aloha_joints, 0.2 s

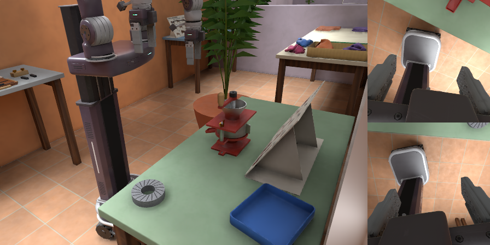R joints 17 -7 10 122 0 54 -17, 315 -269 446, 0 0 -100, 0 -100 0, 94. L joints -31 22 18 92 0 47 31, 413 -25 348, 0 0 -100, 0 -100 0, 94. Torso joints 843. Base. Camera 772 -1133 622, -32 84 -44, 94 34 -4
[-0.546, 0.388, 0.322, 1.608, 0.000, 0.823, 0.546, 1.00, 0.305, -0.116, 0.179, 2.133, 0.000, 0.947, -0.305, 1.00, 0.843, 0.000, 0.000, 0.000]

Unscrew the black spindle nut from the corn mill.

[-0.547, 0.388, 0.322, 1.608, -0.001, 0.825, 0.547, 1.00, 0.307, -0.116, 0.179, 2.132, 0.001, 0.948, -0.307, 1.00, 0.843, 0.030, -0.049, -0.040]
